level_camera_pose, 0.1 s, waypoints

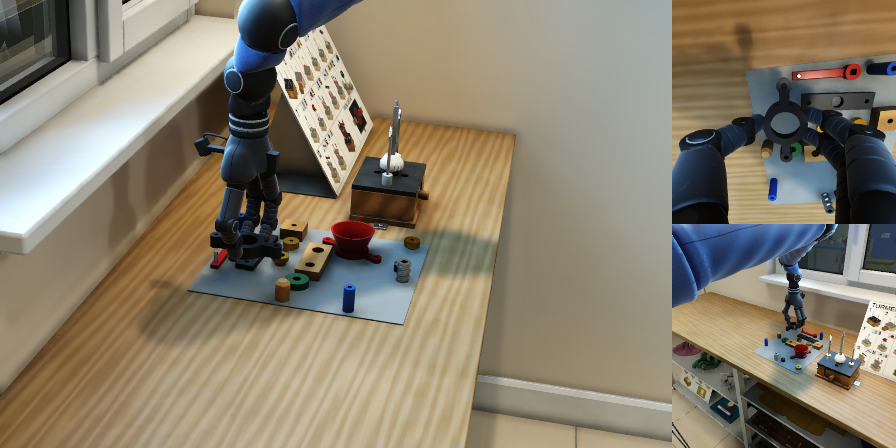R -100 739 1513, -1 100 -1, 38 1 93, 49, tips 0 -36 176, 15 35 178, -15 35 178. Base. Camera 814, 2 42 91, 100 -6 0
R475685628499600499538501593049t500500500i500500500m500500500 B500500500

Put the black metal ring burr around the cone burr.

R487672644500600500563500578034t500514496i500489498m500488497
